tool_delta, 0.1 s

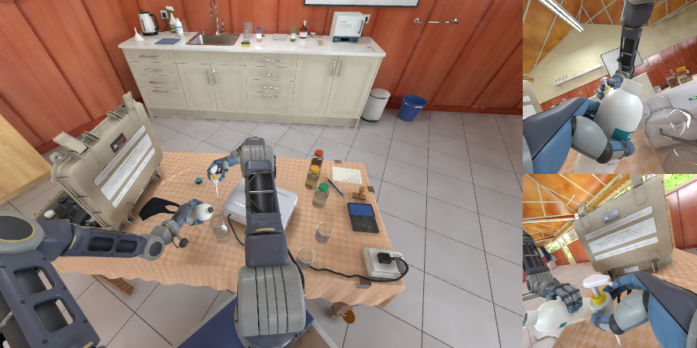R -190 646 602, -24 33 -91, -97 0 26, 30, tips 13 18 104, 20 61 105, 5 61 105, -9 36 47. L -234 696 460, 54 72 44, -1 53 -85, 50, tips 18 -10 104, 16 -73 106, 3 -72 105, -11 -73 102. Camera 829, 0 72 69, 100 0 0

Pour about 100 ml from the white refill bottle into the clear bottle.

R500500500500500500485t500508499i499496499m500497499r500500500 L498503503500515490485t502446473i501528495m501525494r501508499
